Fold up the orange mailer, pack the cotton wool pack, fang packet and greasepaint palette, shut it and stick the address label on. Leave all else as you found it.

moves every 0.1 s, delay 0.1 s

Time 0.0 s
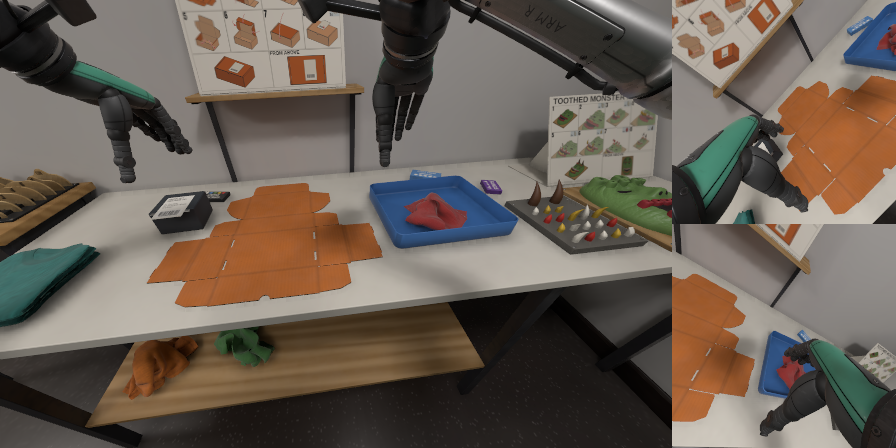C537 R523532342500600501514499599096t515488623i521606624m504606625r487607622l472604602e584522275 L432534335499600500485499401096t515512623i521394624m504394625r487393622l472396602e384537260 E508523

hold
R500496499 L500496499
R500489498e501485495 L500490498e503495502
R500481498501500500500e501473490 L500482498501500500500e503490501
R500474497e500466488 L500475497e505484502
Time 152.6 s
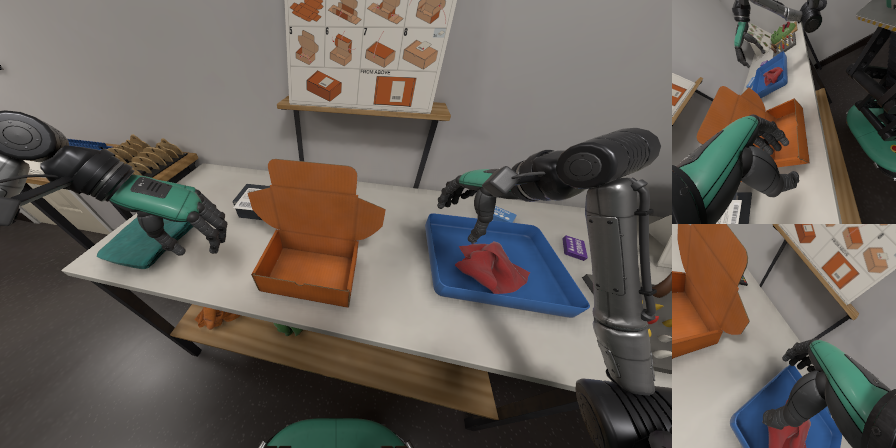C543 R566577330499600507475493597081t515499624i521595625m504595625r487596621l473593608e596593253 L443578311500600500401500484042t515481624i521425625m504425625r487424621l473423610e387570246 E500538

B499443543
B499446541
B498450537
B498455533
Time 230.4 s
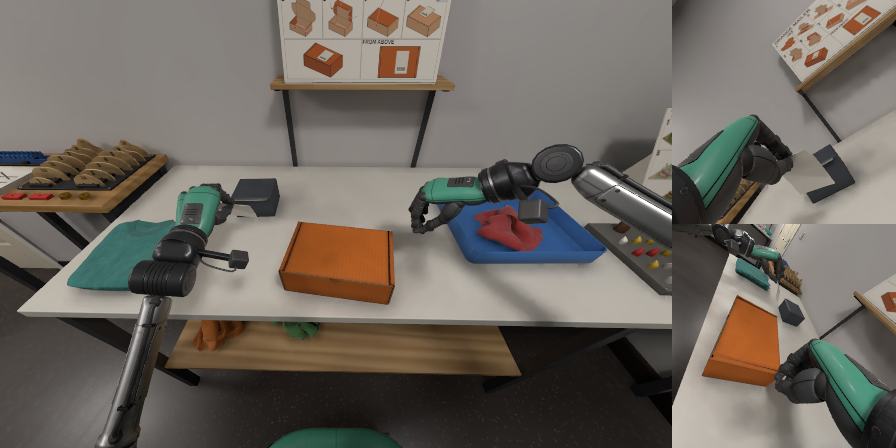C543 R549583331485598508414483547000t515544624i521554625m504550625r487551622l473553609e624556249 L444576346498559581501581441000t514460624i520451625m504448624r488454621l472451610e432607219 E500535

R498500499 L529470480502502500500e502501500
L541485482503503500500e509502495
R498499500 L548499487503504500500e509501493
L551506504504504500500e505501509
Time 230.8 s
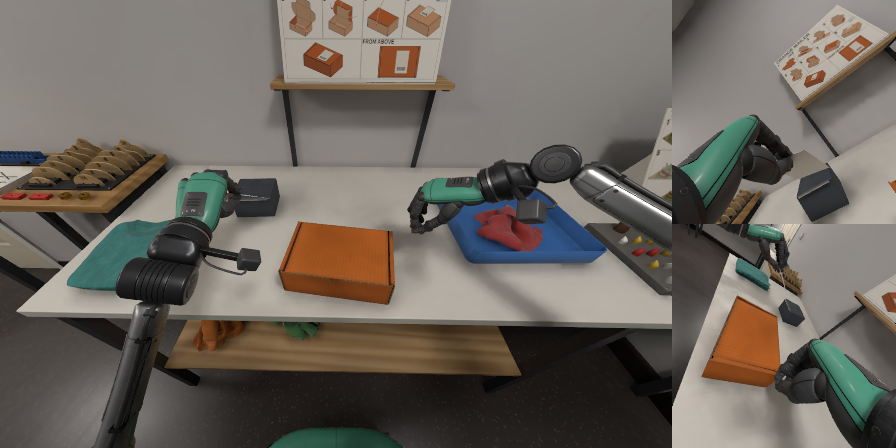C543 R548583331484598508414482547000t515544624i521554625m504550625r487551622l473553609e624557250 L459569338502556583499583444000t514460624i520451625m504448624r488454621l472451610e435608218 E500535

R498500501 L551507517504504500500e500500525
R498501501 L551507508504504500500e499500520
R498500501 L551506490504504500500e500500505
R498499499500499500500 L551506478504504500500t504480492i500509496m501505498e506501495
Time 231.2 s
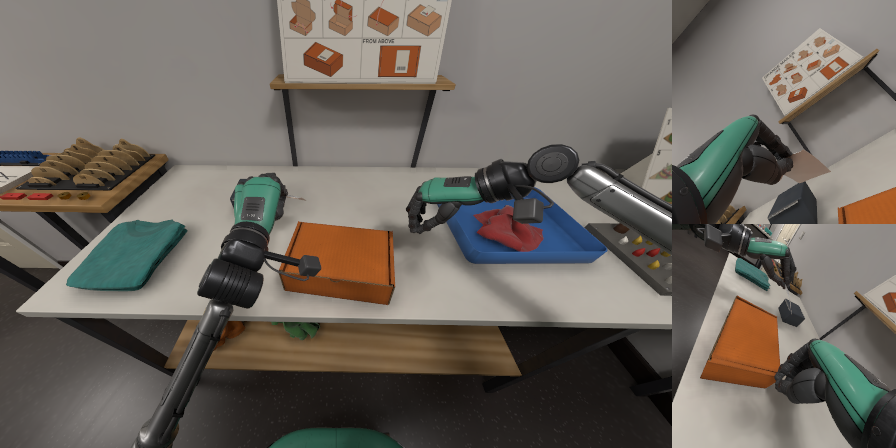C543 R547583331485598508414483547000t515544624i521554625m504550625r487551622l473553609e623557250 L482571340506551586497586449000t514460624i520451625m504448624r488454621l472451610e436608224 E500535

L550506475504504499500e506501496
R499499499 L550507473503504499500e503501499
R498500500 L548507473503504500500e501500503
L540506476503504500500e501500504
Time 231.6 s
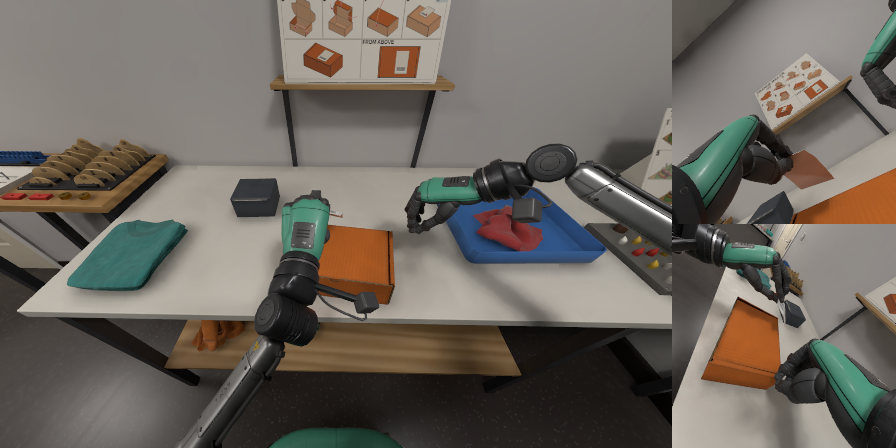C543 R546583331485598508413483547000t515544624i521554625m504550625r487551622l473553609e623557251 L503574329511546588495589454000t515460624i521451625m505448625r488454621l472451610e438609223 E500535

R498500500 L531504480503503500500e500500506
L517502488e500500505
hold
hold
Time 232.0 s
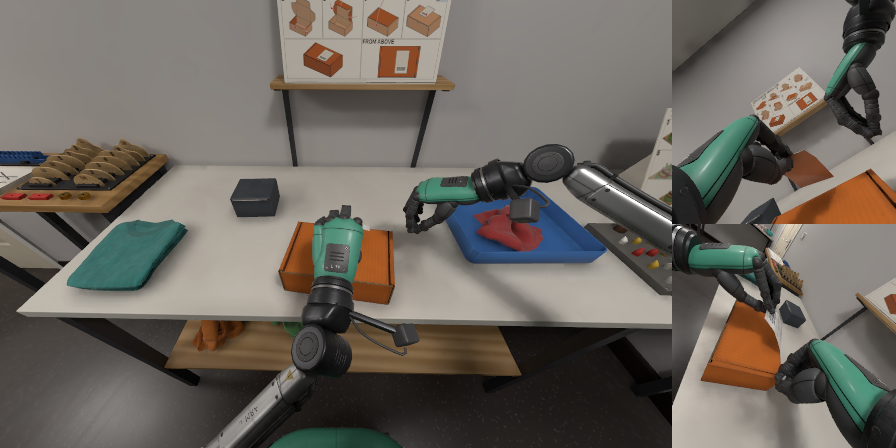C543 R546583331485598508413483547000t515544624i521554625m504550625r487551622l473553609e623557251 L512575323513544589494590457000t515460624i521451625m505448625r488454621l472451610e438609225 E500535

hold
hold
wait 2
L499500500
hold
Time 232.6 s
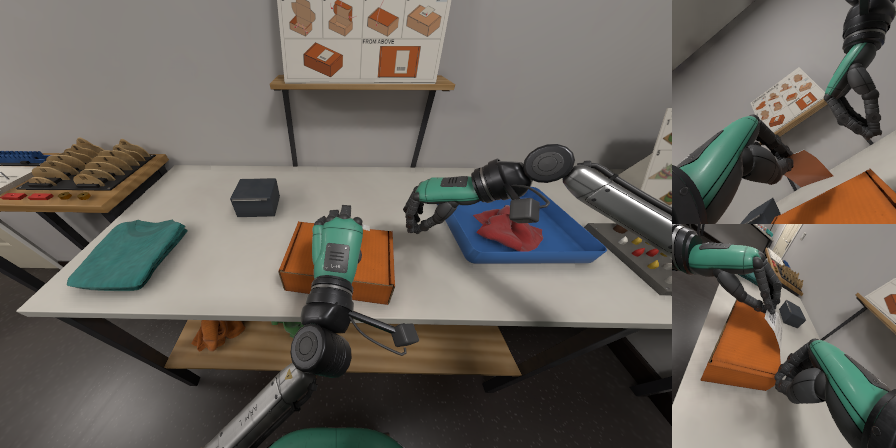C543 R546583331485598508413483547000t515544624i521554625m504550625r487551622l473553609e623557251 L512575323513544589494590457000t515460624i521451625m505448625r488454621l472451610e438609225 E500535

hold
hold
R492500501 L499505503
R483501503 L499510505
R477501504 L498512504
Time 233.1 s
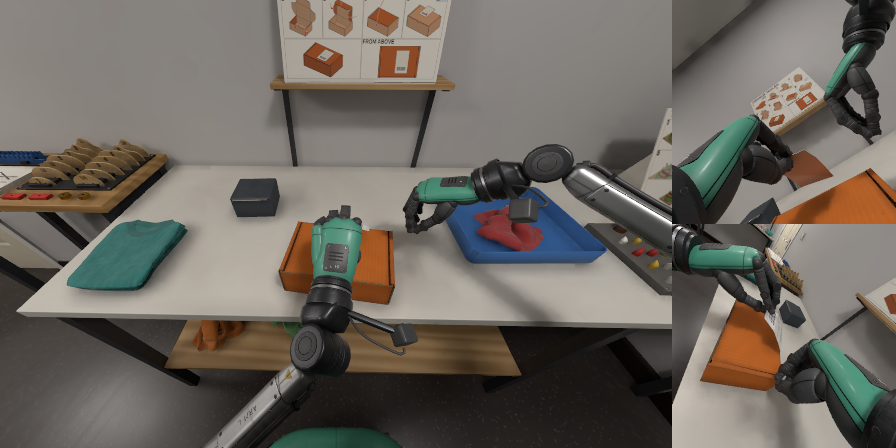C543 R544583331484598508413483547000t515544624i521554625m504550625r487551622l473553609e621559254 L511576324513544589494590457000t515460624i521451625m505448625r488454621l472451610e438609225 E500535

R475501505 L499512502
R473502505 L500512499
R471503504501501500500 L500511497499500500500t505480491i499508496
R471505503 L499510496498500500500
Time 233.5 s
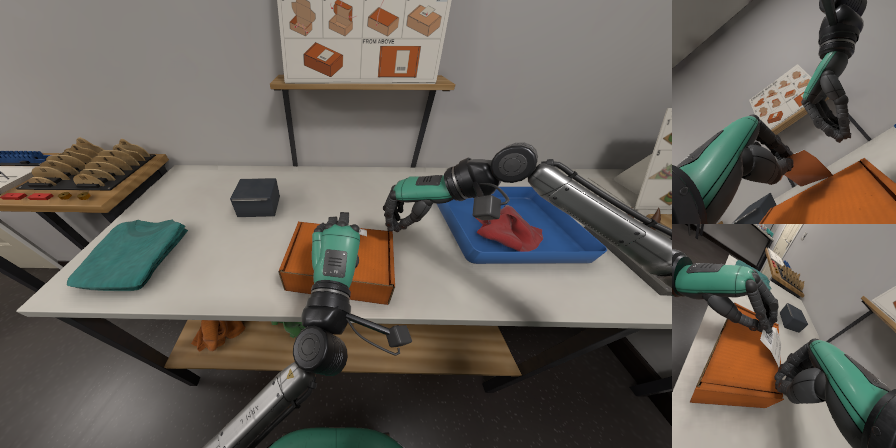C543 R533584333485599508413483547000t515544624i521554625m504550625r487551622l473553609e615562261 L511582324513544589494590456000t515460624i521451625m505448625r488454621l472451610e437608223 E500535

R471506503 L499510494497500501500
R473507502 L499512493496500501500
R476508501 L499512493495500501500
R480509500 L499512492495500501500
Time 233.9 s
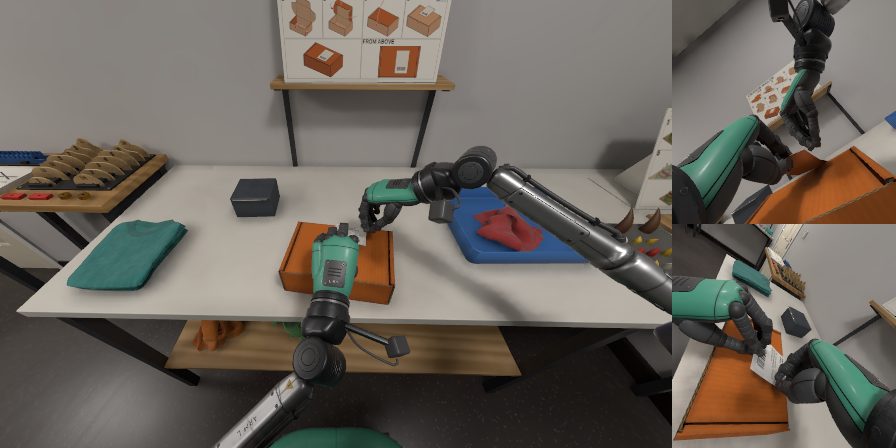C543 R521587334485598508414483547000t515544624i521554625m504550625r487551622l473553609e609566266 L511587322513549586493587452000t515460623i520451625m505448625r488454621l472451610e436608220 E500535

R483508500 L499513492494500501500
R486507499e493501506 L499512494494500501500
R489506499 L499509496495500500500
R494508500 L500505498497500500500
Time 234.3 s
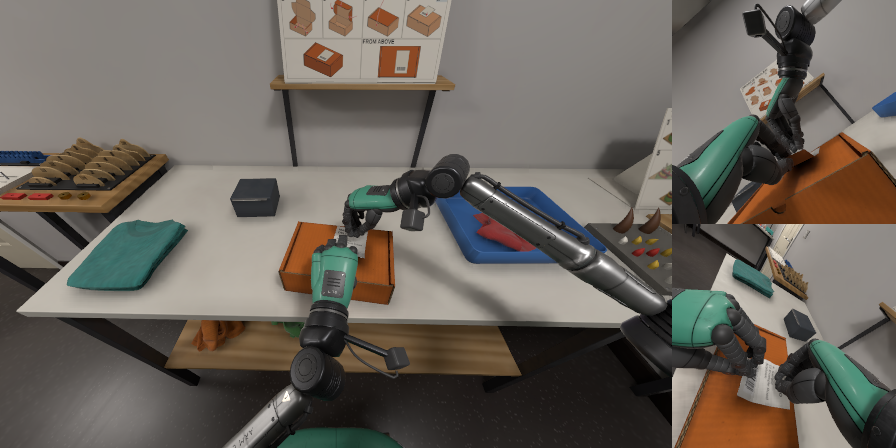C543 R514590335485598509414483547000t515544624i521554625m504550625r487551622l473553609e606567269 L510592319512556582492583445000t515460623i520451625m505448625r488454621l472451610e435608217 E500535

R498511500500500500500
R500512500
R500512500
R500510500 L499500500
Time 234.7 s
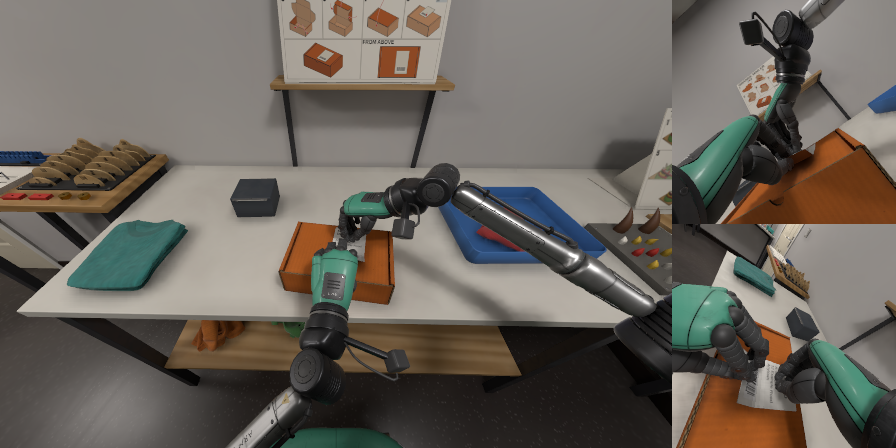C543 R513595335485598509414483547000t515544624i521554625m504550625r487551622l473553609e605569268 L510593319512557581492582443000t515460624i520451625m505449624r488453621l472451610e435608217 E500535

R500509499t501507498i499496499m501498499
R500509500t501513495i499492497m501496498
Rt502518492i499489496m501495497 Li500507496r500503498
hold
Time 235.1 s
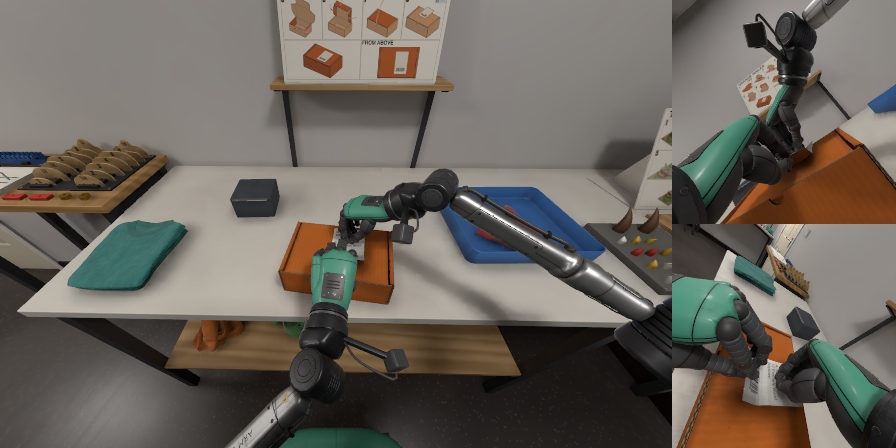C543 R513595335485598509414482547000t515546623i521554625m504550625r487551622l473553609e605569268 L510593319512557581492582443000t516461624i520451625m505450624r488452621l472451610e435608218 E500535

hold
R499508500 Lt502484494i500505498m500502499
R499509500 Lt501495499i500502500m500501500r500501500
Lt500501500i500499500m500499500r500499500
Lt500501500i500499501r500498500l500498500
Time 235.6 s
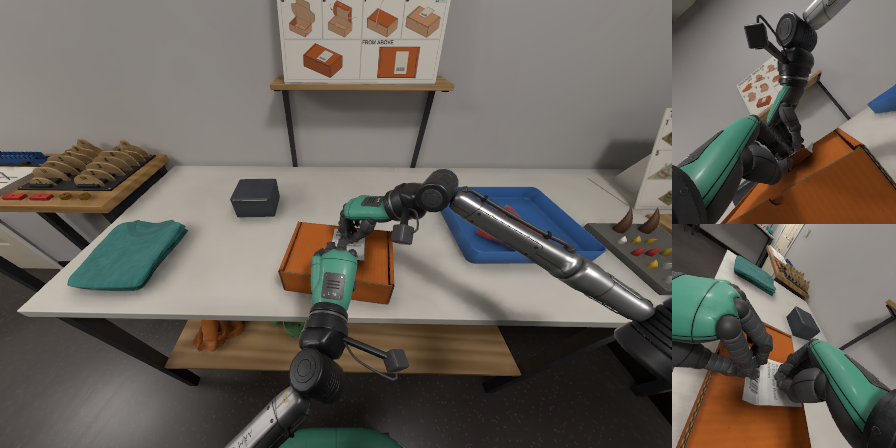C543 R513596335484598509414482547000t515548623i522554626m504550625r487551622l473553609e605570268 L510593319512557581492582444000t516462624i520451625m505449624r487452621l472451610e435608218 E500535

L499499501t500501500i500497501m500498500r500498500l500497500
Lt500501499i499496501m500497500r500497500l500496500
L500498502t500505499i499493500m500493500r500493500l500493500
L500498502t499512499i500485500m500488500r501489500l499486500
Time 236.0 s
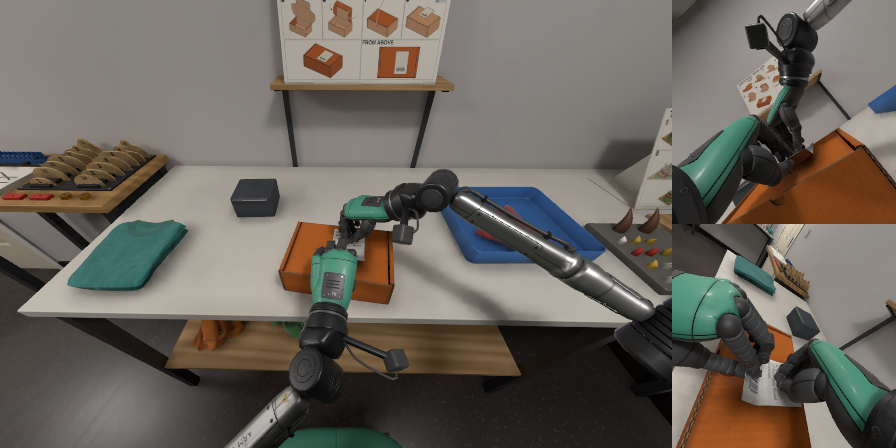C543 R513596335484598509414482547000t515548623i522554626m504550625r487551622l473553609e605570268 L510593319512557581492582444004t516465624i519447626m505446624r487448621l473447609e435608218 E500535

L500498502t499516500i501482501m500487501r500485500l500483500
Lt499514500i501489500m500490501r500487501
L499499501t499510500i501496499l501493500
L499499501
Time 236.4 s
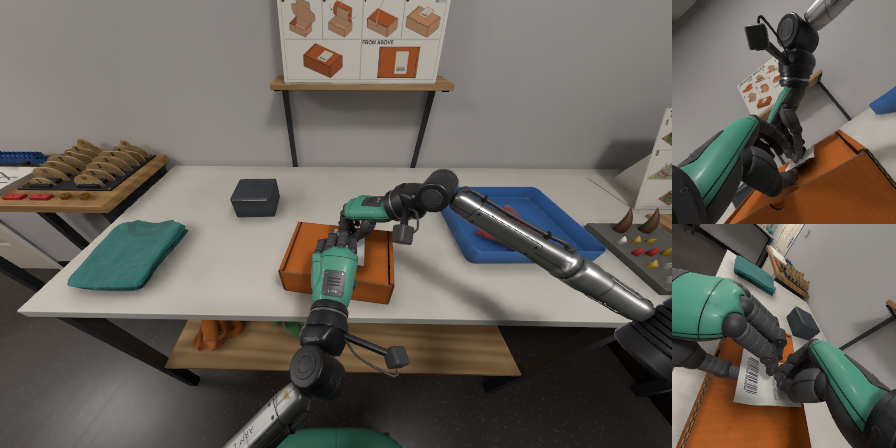C543 R513596335484598509414482547000t515548623i522554626m504550625r487551622l473553609e605569268 L510592320512557581492582444031t515479624i520432626m505432625r487432622l473430610e435608218 E500535

L499499501r500499500
Lt499504500m499500500
L499500498
L499500495t499502500
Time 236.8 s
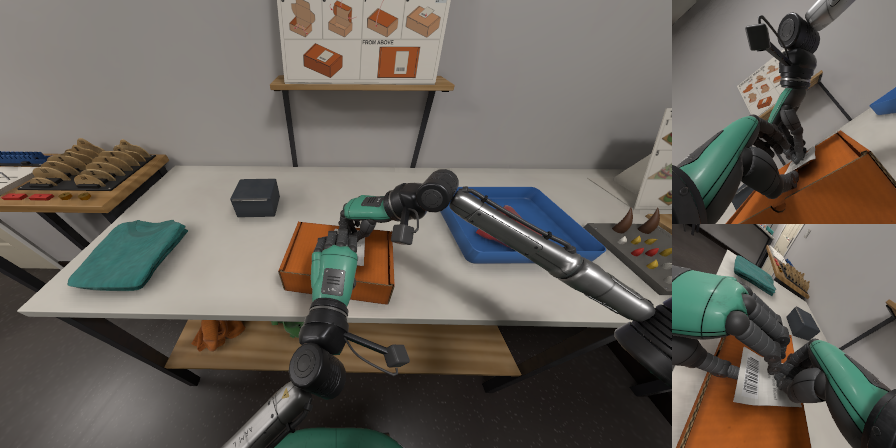C543 R513596335484598509414482547000t515548623i522554626m504550625r487551622l473553609e605569268 L510592320512557581492582444034t516481624i521432625m504432625r487431622l473429610e435608218 E500535

L498500491t499501500
L498500488t499500501
L498500487t499499501e493498494
L498501489t500495500
